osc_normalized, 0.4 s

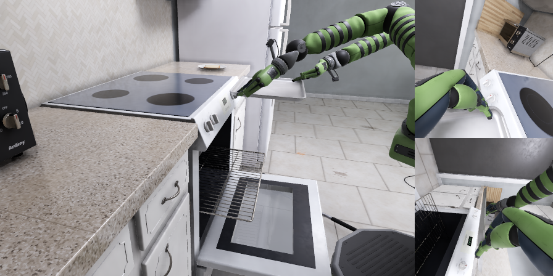R 646 151 969, 57 70 -43, -69 69 20, 0, tips 16 30 148, 14 50 144, 6 35 74. L 556 526 972, 63 46 -62, 70 -69 19, 0, tips 16 -32 147, 15 -47 143, 6 -36 73. Camera -235 1099 1215, 80 -44 -40, -48 -88 0

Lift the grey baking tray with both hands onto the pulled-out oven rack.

[0.003, 0.014, -0.001, 0.000, 0.000, 0.000, 1.00, -0.009, 0.001, -0.003, 0.000, 0.000, 0.000, 0.000, 0.000, 0.000, -0.004, 0.013, -0.009, 0.000, 0.000, 0.000, 1.00, 0.000, 0.000, 0.000, 0.000, 0.000, 0.000, 0.000, 0.000, 0.000]
